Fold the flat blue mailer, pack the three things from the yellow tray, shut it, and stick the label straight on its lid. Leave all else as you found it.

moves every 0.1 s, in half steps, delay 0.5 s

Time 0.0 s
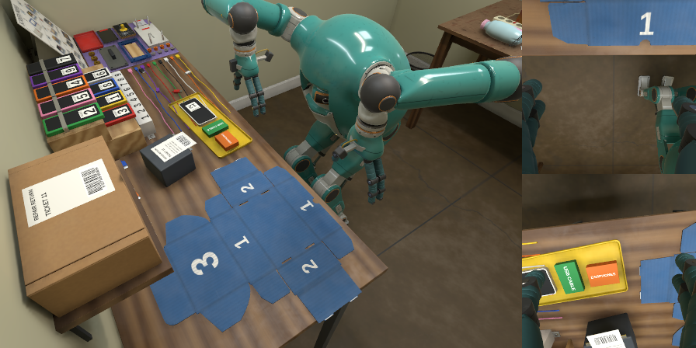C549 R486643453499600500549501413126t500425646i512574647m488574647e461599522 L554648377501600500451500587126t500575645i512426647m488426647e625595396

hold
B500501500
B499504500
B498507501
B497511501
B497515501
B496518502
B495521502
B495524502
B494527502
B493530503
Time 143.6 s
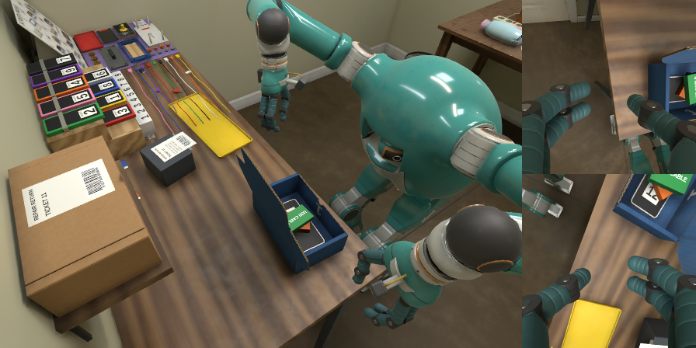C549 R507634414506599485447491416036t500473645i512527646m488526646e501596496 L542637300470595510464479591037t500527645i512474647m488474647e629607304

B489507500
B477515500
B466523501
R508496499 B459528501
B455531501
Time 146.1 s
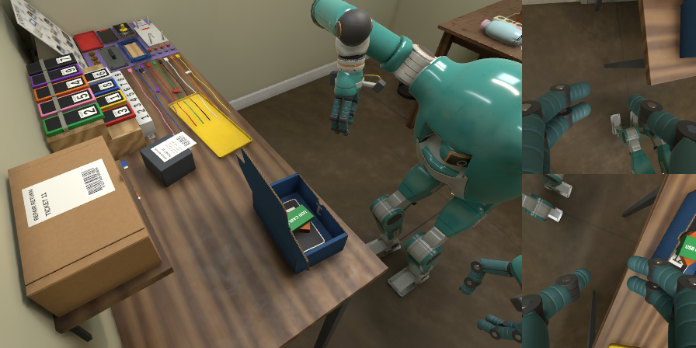C549 R550633410508598481445489417035t500474645i512526646m488526646e545597494 L586636296469595511468479592037t500527645i512474647m488474647e674606299

R482484532469514488500t500510497i500493498m500493498 L478482546493534512500
R481486526470512489500t500498501i500500501m500500501 L478482546493532512500
R478488518473510489500m500502501 L476482545493534512500e483488505
R460492501475510490500 L476482545493534512500
R441494483475512490500 L477482544493532512500
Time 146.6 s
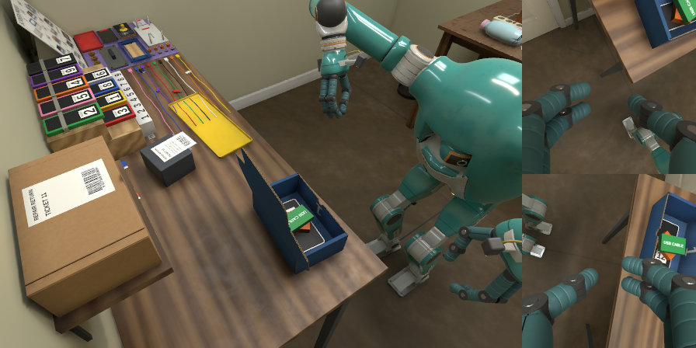C549 R546629419515586451433473431022t500481644i512520646m488520646e550605516 L580631309463592515500484599037t500527645i512474647m488474647e670605299

R425496462479510491500 L473484540494532511500
R415500446484506495500 L469488532494532511500
R410502437488506496500e454502439 L452492518494532511500
R411502435488506496500e456500433 L434498505493532512500
R411500435487506497500 L415504490493530512500
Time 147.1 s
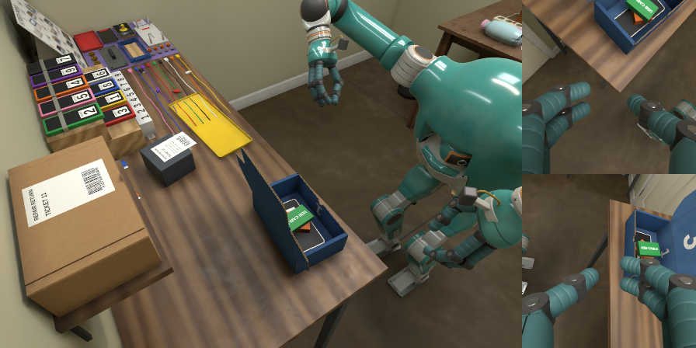C549 R539625423517568429423464448022t500480645i512519647m488519646e558610530 L573626321458588521533493594037t500527645i512474647m488474647e666603300

R410502437485506496500 L404510476494528511500e418502521
R411502438485506496500 L400514468494528511500e410504528
R414500438488506496500e460536413 L400512468492528509500e402510539
R422500444490506497500e464542414 L412512472494524508500e404510545
R428502452490506497500e476538419 L422510475495522509500
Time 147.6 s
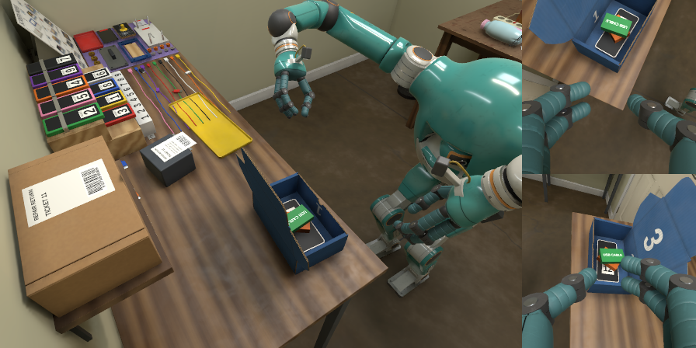C549 R517624409516555418417462458023t500479645i512520647m488520646e548612518 L562623328457586528560504580037t500527645i512474647m488474647e655602302

R443498462491506498500e484524428 L437508479495518509500
R469500478496504499500 L466504488
L491502495
L501494498
hold
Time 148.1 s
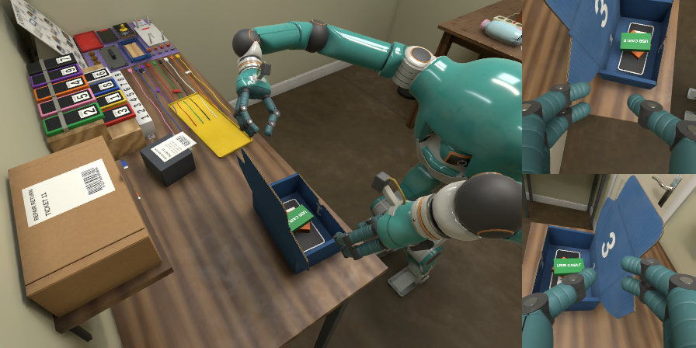C549 R494624392515545412414462466023t500479645i512520647m488520646e537619495 L536626321458584535578513562037t500527645i512474647m488474647e629603311

hold
hold
R497502500 L498500499
L498500499
hold
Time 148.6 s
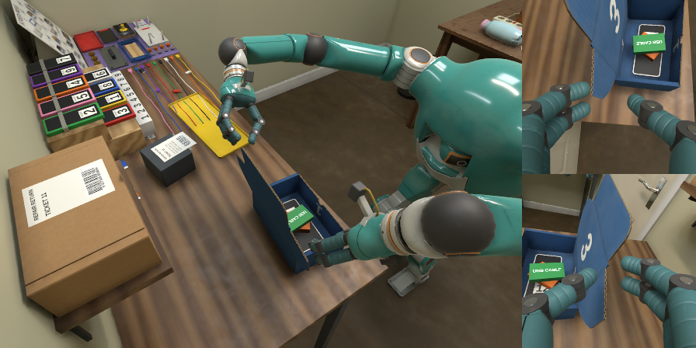C549 R487624387513541410413461470023t500479645i512520647m488520646e535622485 L528627318458583537582517555037t500527645i512474647m488474647e619605318

hold
R494500482502504488500 L489518504
R489502466502510478500 L475534508
R491504457502510478500 L468542508
R496502461503508484500 L470540509t500496500i500505500m500505500
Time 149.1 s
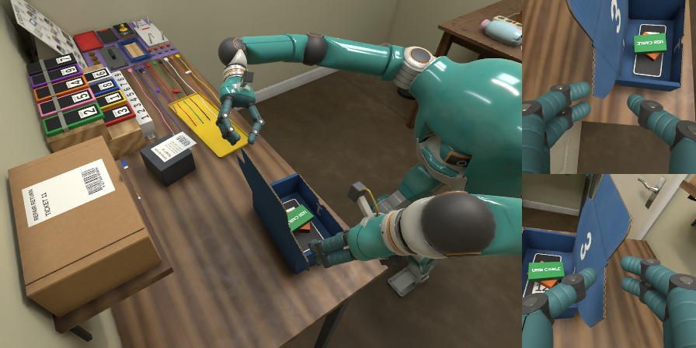C549 R486624387513541410413461470023t500479645i512520647m488520646e535622484 L528627318458583536582518555037t500527645i512474647m488474647e619605318

R508500462502504491500 L471538510t500495500
R518500463 L475536508i500505500m500506500
R520500462 L483524505t500495500i500505500m500506500
R519500464499500502500 Lt500495500i500505500m500506500
R511500478497494513500 Li500505500m500506500
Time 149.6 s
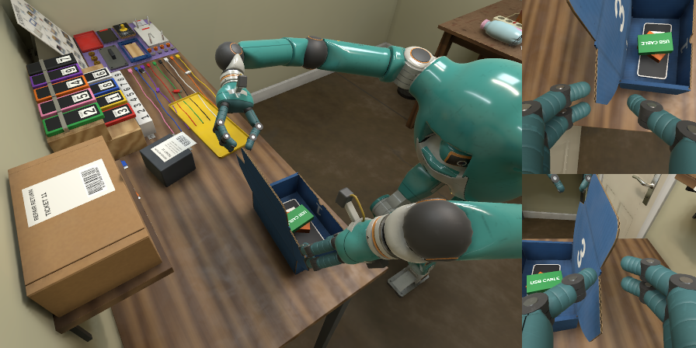C549 R485625381513541410407472474023t500479645i512520647m488520646e535622477 L523633319458583537582517555037t500527645i512474647m488474647e615608320

R502500494496488527500 Lt500495500i500506500m500506500
R497500503496486533500 Lt500495500i500506500m500506500
R496500505496484533500 Li500506500m500506500
R496498502495484532500e499498494 Lt500495500i500506500m500506500
R496498502493486533500 Lt500495501i500506500m500506500
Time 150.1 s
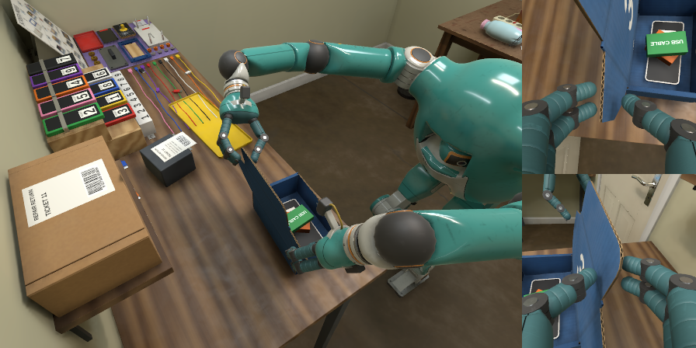C549 R489625371513541410406476475023t500479645i512520647m488520646e535622471 L518640321458583536582518555023t500520645i512480647m488481647e611611323

R500498503495486535500 Lt500495500i500506499m500506499
R501498506495486535500 Lt500495500i500501499
R503496505495488535500 Li500502499m500501499
R505498507495490535500 Lt500492496i500508497m500506497
R509498508495490535500 Lt500485492i500514494m500512494
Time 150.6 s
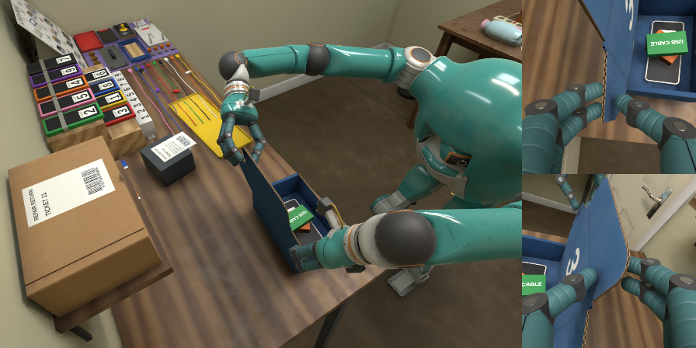C549 R488625371514541410420450466023t500479645i512520647m488520646e535623470 L518640321458583536582518555008t500514645i512488647m488489647e611611322

R509498508497490536500e499500530 L500500500t500480489i500518492m500517492
R509500508497490536500e500500528
R511500509497490536500t500502499i500498499e500504528
R509502508497490536500i500497499e500506526 Lt500481489
R509502508497490536500i500496498 Li500515493
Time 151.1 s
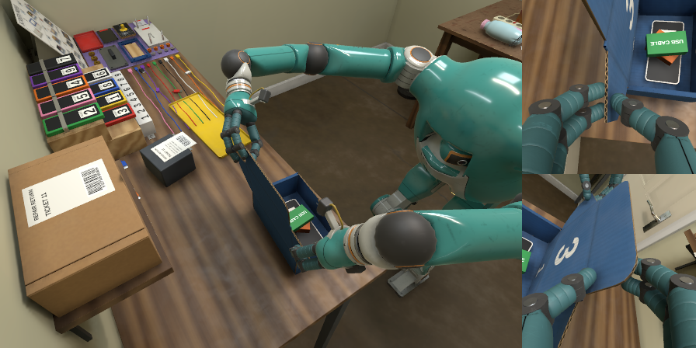C549 R489624372511540409445426461025t500478646i512521647m488520646e535624474 L518640321458583536582518555000t500509646i512491647m488493647e611611322

R509504508498490537500t500503499i500494498
R511506509498488537500t500504499i500495499m500499500
R509506508498490537500t500507498i500492498m500496499
R509508508498490537500t500511496i500488497m500493498
R509510508498490537500t500512496i500486497m500492498
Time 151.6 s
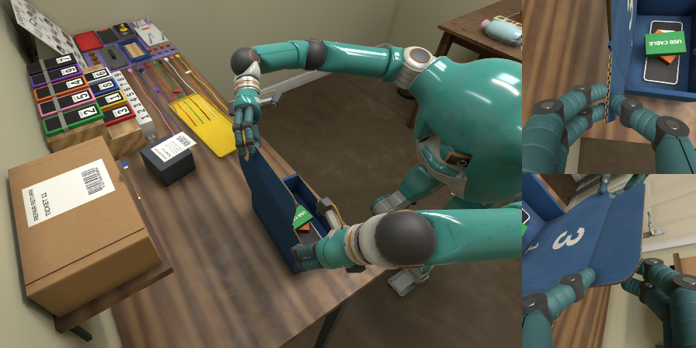C549 R491624374506540408476411460027t500477646i512524647m488520646e535625481 L518640321458583536582518555000t500508645i512493646m488494646e611611322

R511512506500490538500t500510497i500488497m500495499
R511510506500492538500t500507498i500489497m500499500e502502523
R508510506500492538500t500503499i500491498m500502501e502502520
R508514506501492537500t500501499i500492498m500504501e504506521
R506516505502492535500t500500499i500494499m500504501e503506518
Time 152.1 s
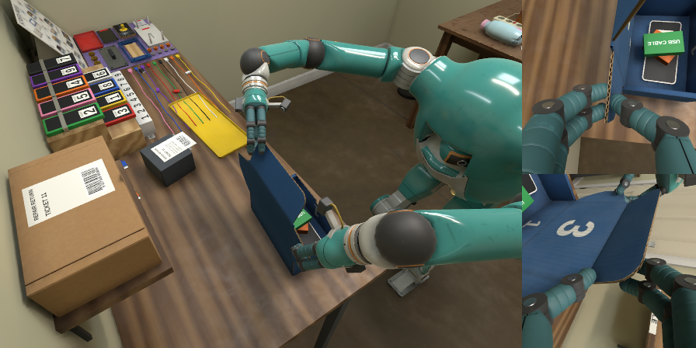C549 R494625376501538408510408462025t500479645i512525647m488517646e535627487 L518640321458583536582518555000t500508645i512494646m488494646e611611322

R505518504502492535500t500499500m500504501
R505520504502492535500i500494499
R504522501504492537500t500501500i500492498m500501500
R501522498504492537500t500504499i500491498m500499499
R500522497504492537500t500499501i500493499m500503501
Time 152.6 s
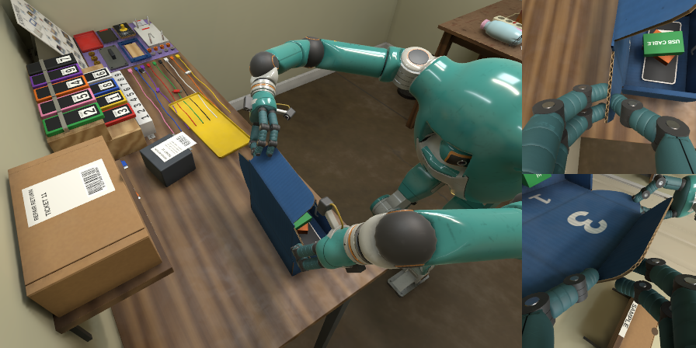C549 R496628377495537407543417465021t500481645i512525647m488514645e536629493 L518640321458583536582518555000t500508645i512494646m488494646e611611322

R500522497504492537500i500493499m500503501
R497522497505492538500t500497501i500492498
R495518496506490533500i500491498
R497514497504494521500i500490498
R498510499502498507500i500490498
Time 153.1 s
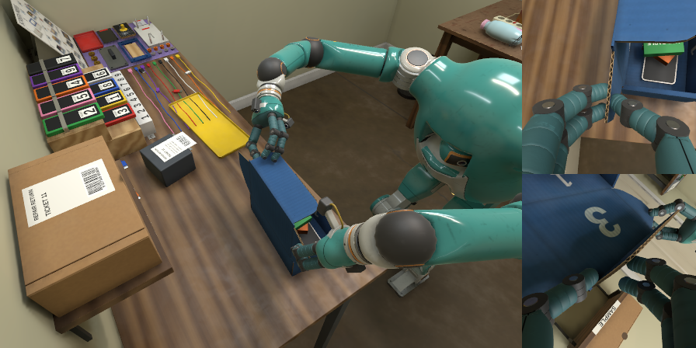C549 R497631378490536407571437468023t500481645i512525647m488517646e536632497 L518640321458583536582518555000t500508645i512494646m488494646e611611322

Ri500491498e500494500
Ri500491497 Li500513494m500517492
hold
R499504502
R509512515
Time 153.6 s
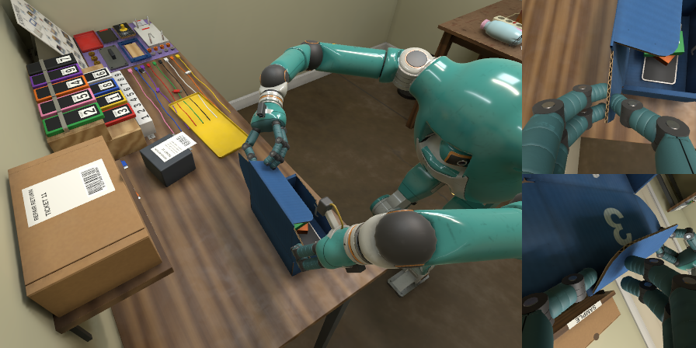C549 R497635377486535407588462472025t500479645i512523647m488519647e536635497 L518640321458583536582518555000t500508645i512494646m488494646e611611322

R517518530501500498500t500496500i500498498m500505500
R511516540503496503500t500493500i500503499m500507500
R497506544508490506500t500494500i500506500
R481494546511486512500i500506501
R470486550514482514500i500506501m500501500
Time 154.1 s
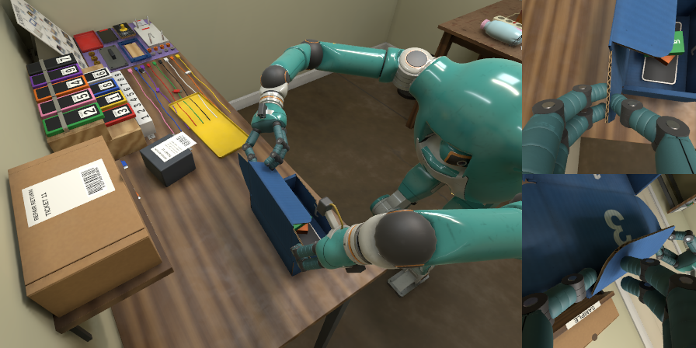C549 R497635377486535407589463473023t500479645i512519646m488519647e536634498 L518640321458583536582518555000t500508645i512493646m488494646e611611322

R465480549517478517500e498488490
R465480543518476520500i500503501e494478479
R472482528518478520500
R479488514516480518500
R483490505515482517500
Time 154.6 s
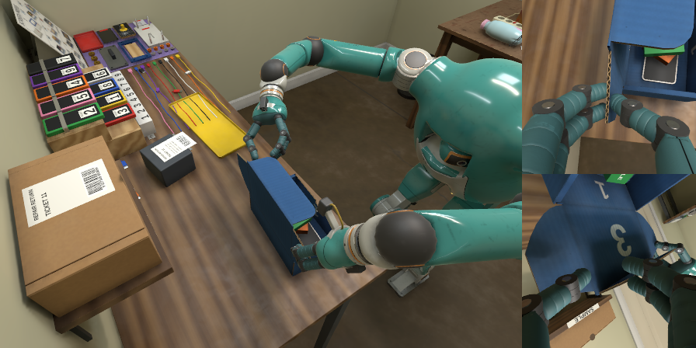C549 R498638388490539408592468476034t500473646i512522645m488526647e538635505 L518640321458583536582518555000t500508645i512493646m488495646e611611322

R486492501513484513500
R487492500513484513500
R488492498513484516500
R487492497513484516500
R485492496514482514500
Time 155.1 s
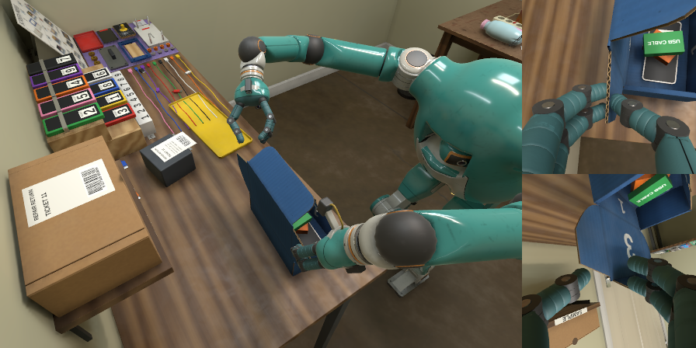C549 R490633398501552414599487493037t500472645i512527647m488526647e537631500 L518640321458583536582518555000t500508645i512493646m488495646e611611322

R485492496514482514500
R488492496513484516500
R490494497511486514500
R488496496511486512500
R486496491513484513500
